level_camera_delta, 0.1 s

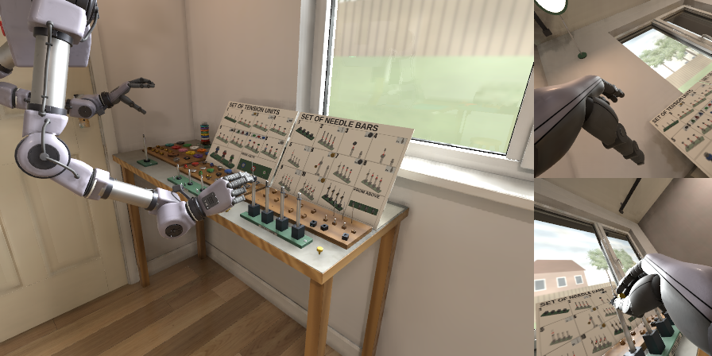R -55 306 788, 74 -3 67, 48 -67 -56, 7, tips 15 36 124, 21 58 124, 5 60 125, -12 43 56, -28 40 51. L -489 146 1286, 85 37 38, -39 92 -2, 96, tips 15 12 123, 26 -105 124, 5 -106 125, -16 -106 122, -40 -102 103. Base. Camera 434, 0 35 94, 100 -1 0

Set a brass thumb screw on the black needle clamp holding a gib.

R500499500531500533493t500507498i500497499m500495498r500500501l500500500 L500500500500500500500t500500500i500500500m500500500 B500500500
